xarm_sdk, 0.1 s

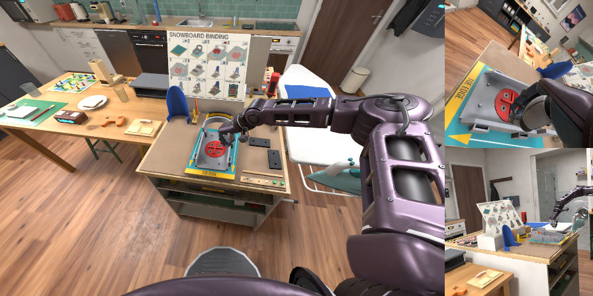R 523 -16 125, 0 -2 -100, 48 87 -2, 3, tips 14 30 104, 20 47 106, 5 45 105, -8 34 52, -18 34 47. Base. Head 0 50. Camera 128 -2 571, 64 0 -77, 0 -100 0
arm.set_servo_cartesian([523.0, -16.2, 124.5, -178.8, 0.4, 151.1])
arm.set_gripper_position(34)
arm.move_thumb(13.9, 30.0, 104.3)
arm.move_index(20.2, 47.0, 105.8)
arm.move_middle(4.8, 44.6, 105.2)
arm.move_ring(-7.9, 34.3, 52.1)
arm.move_little(-17.5, 33.8, 46.9)
base.move(0.0, 0.0, 0.0)
head.move(0.3, 50.3)

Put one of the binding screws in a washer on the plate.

arm.set_servo_cartesian([548.1, 9.1, 122.9, -179.5, 0.5, 149.1])
arm.set_gripper_position(4)
arm.move_thumb(14.2, 34.4, 102.9)
arm.move_index(19.4, 44.3, 104.9)
arm.move_middle(4.7, 42.5, 104.1)
arm.move_ring(-8.0, 34.3, 52.0)
arm.move_little(-17.7, 33.4, 47.3)
